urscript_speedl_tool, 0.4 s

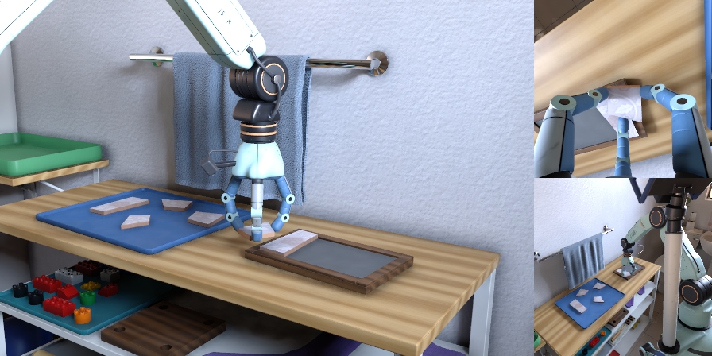R -14 313 990, 0 100 1, 1 -1 100, 53, tips 0 -32 146, 32 17 146, -30 18 146. Base. Camera 369, 0 22 97, 100 -1 0

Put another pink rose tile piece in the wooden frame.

speedl(in_tool([-0.181, -0.097, 0.000, 0.01, 0.00, -0.72]), a=5)
rq_move(187)
set_thumb([0.000, 0.000, 0.000])
set_index([0.000, 0.000, 0.000])
set_middle([0.000, 0.000, 0.000])
set_base([0.000, 0.000, 0.000])
